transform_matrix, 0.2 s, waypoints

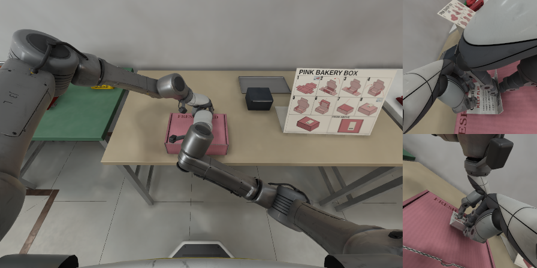R 601 -2 123, 37 -7 -93, 92 -13 37, 0, tips 17 41 134, 25 54 136, 7 58 135, -11 46 60. L 670 -5 100, 3 -1 -100, -40 92 -2, 21, tips 16 -34 133, 25 -71 135, 6 -72 135, -11 -43 71. Base. Head 0 52. Camera 130 1 679, 61 0 -79, 0 -100 0
right matrix: 0.147 0.918 0.368 0.601 0.989 -0.130 -0.070 -0.002 -0.016 0.374 -0.927 0.123; gripper: 0.000; thumb: 0.017 0.041 0.134; index: 0.025 0.054 0.136; middle: 0.007 0.058 0.135; ring: -0.011 0.046 0.060
left matrix: -0.917 -0.398 0.025 0.670 -0.398 0.917 -0.011 -0.005 -0.019 -0.020 -1.000 0.100; gripper: 0.021; thumb: 0.016 -0.034 0.133; index: 0.025 -0.071 0.135; middle: 0.006 -0.072 0.135; ring: -0.011 -0.043 0.071
base: 0.000 0.000 0.000
head: 0.000 0.906

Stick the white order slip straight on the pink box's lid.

right matrix: 0.144 0.919 0.366 0.602 0.989 -0.128 -0.069 -0.002 -0.016 0.372 -0.928 0.123; gripper: 0.004; thumb: 0.016 0.037 0.134; index: 0.025 0.059 0.136; middle: 0.007 0.063 0.135; ring: -0.011 0.046 0.061
left matrix: -0.917 -0.397 0.024 0.670 -0.398 0.918 -0.008 -0.004 -0.019 -0.017 -1.000 0.097; gripper: 0.032; thumb: 0.014 -0.025 0.135; index: 0.026 -0.076 0.137; middle: 0.006 -0.073 0.136; ring: -0.011 -0.043 0.072
